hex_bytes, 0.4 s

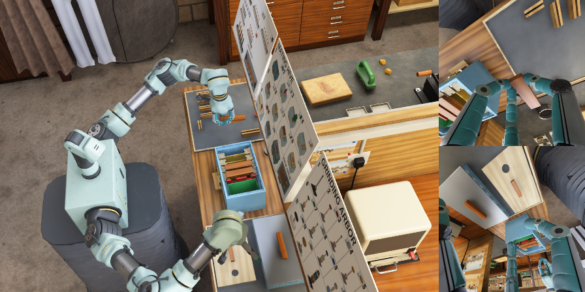R -31 1298 618, 8 93 36, -63 -23 74, 101, tips 0 -109 130, 29 16 146, -29 17 147. L -71 1364 1147, 4 100 1, -19 0 98, 16, tips 0 32 147, 7 -4 147, -6 -4 147. Base. Camera 1527, -5 80 60, 100 7 0

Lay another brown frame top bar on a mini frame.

8037FB80080080080048C80080080080080080080080080088737C7567FA8607FEFE7800800800800800800800800800800800800
